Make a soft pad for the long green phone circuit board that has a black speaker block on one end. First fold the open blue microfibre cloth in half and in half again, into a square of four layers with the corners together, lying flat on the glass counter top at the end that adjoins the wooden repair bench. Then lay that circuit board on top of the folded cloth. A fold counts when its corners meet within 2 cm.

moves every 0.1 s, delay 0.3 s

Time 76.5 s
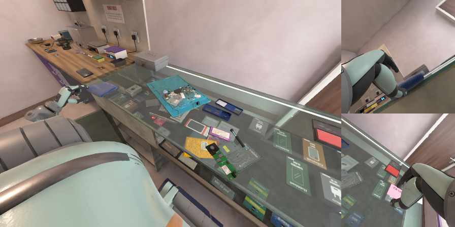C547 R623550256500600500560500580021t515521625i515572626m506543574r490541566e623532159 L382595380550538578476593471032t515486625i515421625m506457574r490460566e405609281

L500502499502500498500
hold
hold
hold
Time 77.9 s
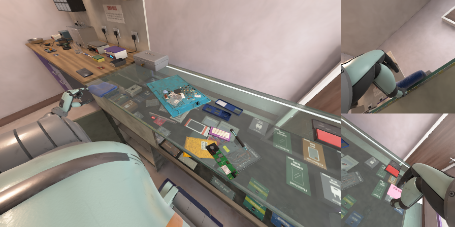C547 R623550256500600500560500580021t515521625i515572626m506543574r490541566e623532159 L382598382552525581482597482029t515484625i515423625m506457574r490460566e408610286

L506503507504500502500t501492499i501508499m500500499r500500499
L506502508t500498500i500502500m500500501r500500499
L505502507t500501500i500498500r501500500
Lm500500501r500500501
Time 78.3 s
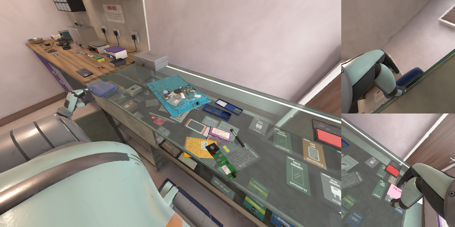C547 R623550256500600500560500580021t515521625i515572626m506543574r490541566e623532159 L385600385551521583479597488023t515479624i515427625m506456574r490460566e410610289

L501500500
Lt500499500i500501500
Lt500496500i500504500
hold
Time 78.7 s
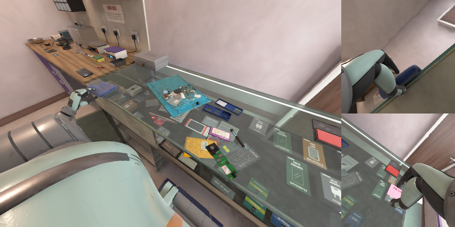C547 R623550256500600500560500580021t515521625i515572626m506543574r490541566e623532159 L387600387551521584479597489024t515480624i515426625m506456574r490460566e411610290

Li500504500
Lt500496500
Lt499500500i499500500
Lt500499500i500501500
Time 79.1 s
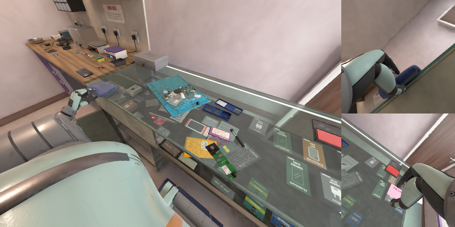C547 R623550256500600500560500580021t515521625i515572626m506543574r490541566e623532159 L387600387551521583479597489018t515476624i516430625m506457574r490460566e411610290

Lt500493499i500507499m500500498r500500498
Lt501487497i501513497m500500497r500500497
Lt501486497i501513497m500500497
Lt501489497i502510497m500500497r500500497
Lt500491498i501508498m500500497r500500497
Lt500492498i501508498m500500497
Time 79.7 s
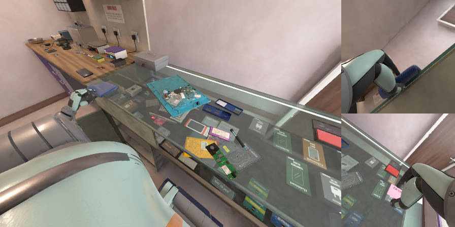C547 R623550256500600500560500580021t515521625i515572626m506543574r490541566e623532159 L387600387551521583479597489004t516467623i516439623m506457572r490460564e411610290

Lt501492498i501508498m500500497r500500497
Lt501491497i502510497m500500497
Lt501490497m500500497r500499497
Li501510497m500500497
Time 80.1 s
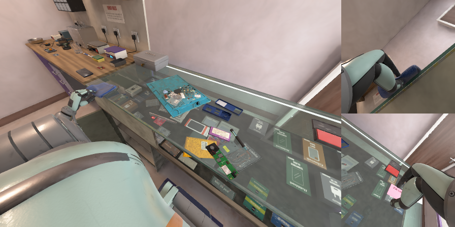C547 R623550256500600500560500580021t515521625i515572626m506543574r490541566e623532159 L387600387551521583479597489000t516462622i516443623m506457568r490460561e411610290

Li501511497m500500497r500499498
Lt500489496i501511496m500499498r500499498
Lt501488496i502512496
Lm500499499r500499499
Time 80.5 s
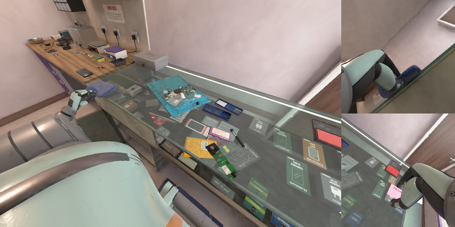C547 R623550256500600500560500580021t515521625i515572626m506543574r490541566e623532159 L387600387551521583479597489000t516462623i516443624m507456565r490459557e411610290

Lr500499500
Lt501487496
Li502512495
L499499500499500500500i502513495
L500493501496500500500t501487495
L501487502493500501500e496500495
L502483502491500501500
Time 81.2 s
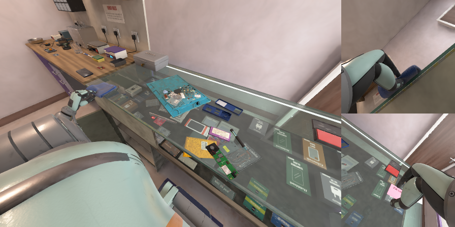C547 R623550256500600500560500580021t515521625i515572626m506543574r490541566e623532159 L387600387551521583479597488000t516461623i516444624m507455563r490457556e411610290

L502482502490500501500
L502483503490500502500
L503483504490500503500
L505483505489499504500
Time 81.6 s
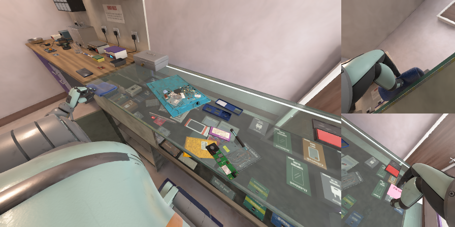C547 R623550256500600500560500580021t515521625i515572626m506543574r490541566e623532159 L388595388551531580477595478000t515462623i516444624m507455563r490457556e408610286

L507483507488497506500
L508482508487496508500t501486495
L510482508486496509500
L511482509486496509500
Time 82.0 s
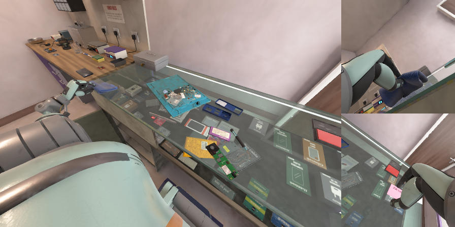C547 R623550256500600500560500580021t515521625i515572626m506543574r490541566e623532159 L390588390548547574473588462000t515462623i516444624m507455563r490457556e402606283

L511483509486496509500e474473503
L510482509486496509500e473468507
L510483509486496508500
L511484508486495508500
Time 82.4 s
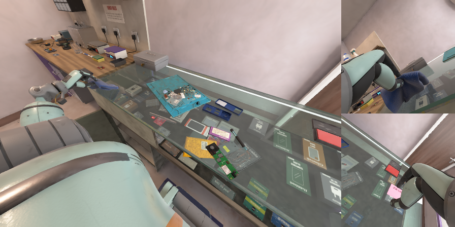C547 R623550256500600500560500580021t515521625i515572626m506543574r490541566e623532159 L394582394536568565464574443000t515462623i516445624m507455562r490457556e392598281

L512485507485494507500
L513488505486491505500
L514491503487488504500
L515493502487487503500
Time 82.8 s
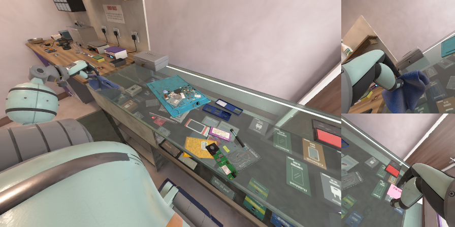C547 R623550256500600500560500580021t515521625i515572626m506543574r490541566e623532159 L399576398522584550461555426000t515462624i516445624m507455562r490457556e383585285

L514493502487487502500
L514493502487487502500
L514493502487487503500
L514493502487487503500
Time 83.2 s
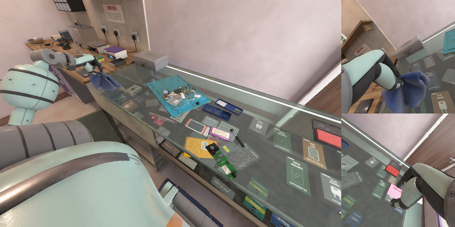C547 R623550256500600500560500580021t515521625i515572626m506543574r490541566e623532159 L405572399509593534472536411000t515462624i516445624m507455562r490457556e379575290

L514493502487488502500
L514493502487488502500
L514494501488487502500
L515496498489486501500
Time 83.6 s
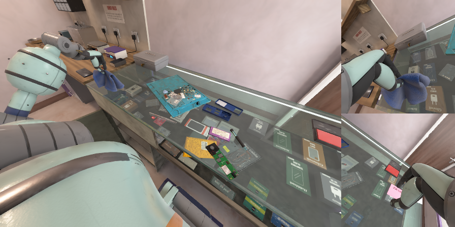C547 R623550256500600500560500580021t515521625i515572626m506543574r490541566e623532158 L411570399500599516489516402000t515463624i516446624m507455562r490457556e379564300

L515497496490485498500
L515499494491485496500
L515500493491485496500
L515500492491485496500
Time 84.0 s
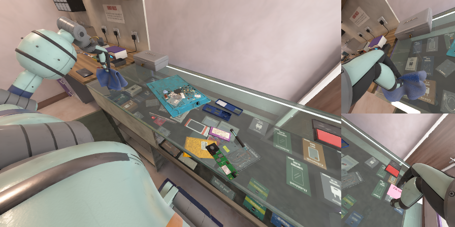C547 R623550256500600500560500580021t515521625i515572626m506543574r490541566e623532158 L417568399497600498510498400000t514463624i517446623m507455562r490457556e382553309

L516500492492484495500
L515500492492484495500
L515500492492484495500i502511496
L515500492492485495500
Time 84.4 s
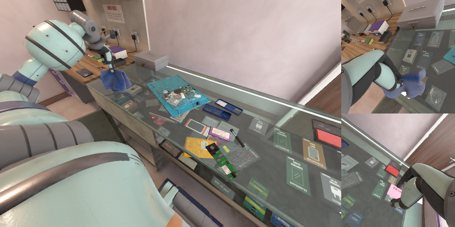C547 R623550256500600500560500580021t515521625i515572626m506543574r490541566e623532158 L424569396506599485532484407000t514463624i517446623m507455562r490457556e384547314

L515501492491485495500
L515501492491484496500i502511496
L515501491492484496500t503484494
L515500491492485495500
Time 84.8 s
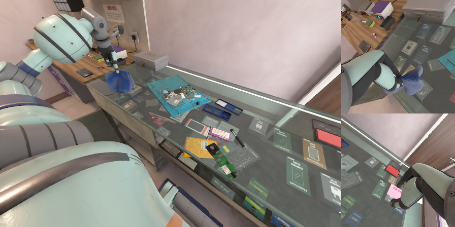C547 R623550256500600500560500580021t515521625i515572626m506543574r490541566e623532158 L432569393518595476551470419000t514463624i517446623m507455562r490457556e387540319

L514500492492486495500
L510500493494489496500
L507500495496492498500
L503500497498496499500
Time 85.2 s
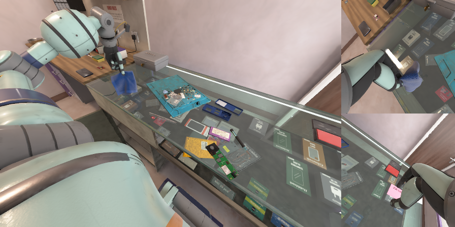C547 R623550256500600500560500580021t515521625i515572626m506543574r490541566e623532158 L439570389530590470566457438000t513463624i517447624m507455562r490457556e391535322

L500499498
hold
hold
hold
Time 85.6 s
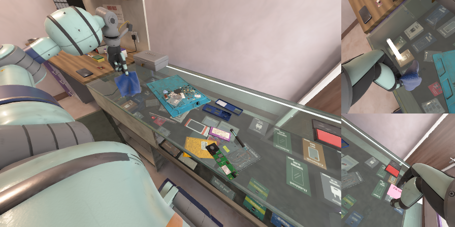C547 R623550256500600500560500580021t515521625i515572626m506543574r490541566e623532158 L442570388536588469570453447000t513463624i517447623m507455562r490457556e392534323

L499499498
L499499497
hold
hold
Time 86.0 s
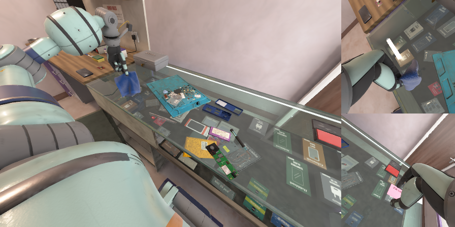C547 R623550256500600500560500580021t515521625i515572626m506543574r490541566e623532158 L442570388536588469570452447000t513463624i517447623m507455562r490457556e391534323

hold
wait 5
L491505505499500498500
L482512511497500496500
L475517515496499495500i501511496
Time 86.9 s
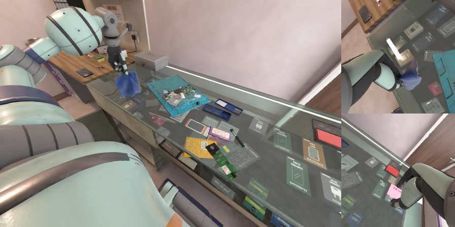C547 R623550256500600500560500580021t515521625i515572626m506543574r490541566e623532158 L442570388536588469570452447000t513463624i517447623m507455562r490457556e391534323

L473518518497499495500
L472517519498500496500
L471515519498500497500t504483494
L470511519500500500500
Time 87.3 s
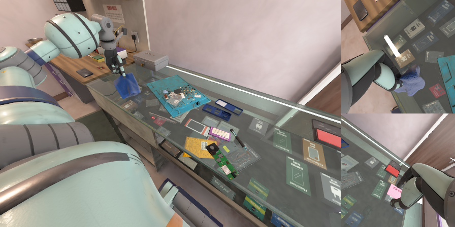C547 R623550256500600500560500580021t515521625i515572626m506543574r490541566e623532158 L434576395542584465567445450000t513463624i517447624m507455562r490457556e392535323

L470508519503500503500
L472507517504500504500i502511496
L474507516504500505500
L476509514504500505500
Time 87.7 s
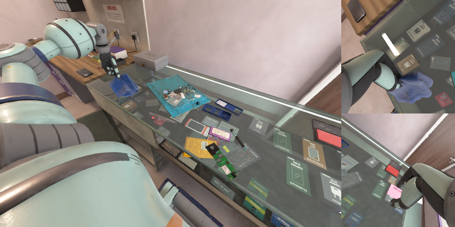C547 R623550256500600500560500580021t515521625i515572626m506543574r490541566e623532158 L421582404542583464566444450000t513464624i517447624m507455562r490457556e395532326

L479510512504500505500
L479511511504500506500t504482494i502511495e520491515
L479511511504500506500e522491516
L479510511504499505500e524492516
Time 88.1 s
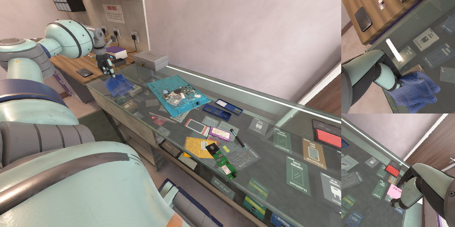C547 R623550256500600500560500580021t515521625i515572626m506543574r490541566e623532158 L411587412536588468570452447000t513464624i517447624m507455562r490457556e398530329

L479510511504500505500
L482509510504500505500
L485508507503500504500e524501514
L491504502502500502500
